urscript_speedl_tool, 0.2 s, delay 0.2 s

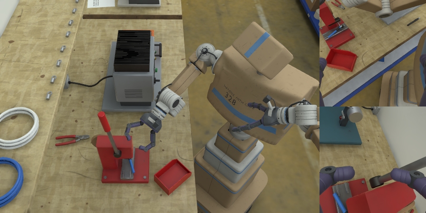R -99 1046 640, -62 47 -63, -77 -54 35, 45, tips 0 -31 130, 0 30 131. L 331 937 702, -67 61 42, 55 3 83, 126, tips 0 75 146, 0 -74 147. Camera 1335, 0 78 63, 100 -1 0

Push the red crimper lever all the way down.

speedl(in_tool([0.122, 0.167, -0.018, -0.31, 0.68, 0.99]), a=5) # right
rq_move(165) # right
set_thumb([0.000, 0.000, 0.000]) # right
set_index([0.000, 0.000, 0.000]) # right
speedl(in_tool([0.002, 0.001, 0.002, 0.00, 0.00, 0.00]), a=5) # left
rq_move(0) # left
set_thumb([0.000, 0.000, 0.000]) # left
set_index([0.000, 0.000, 0.000]) # left
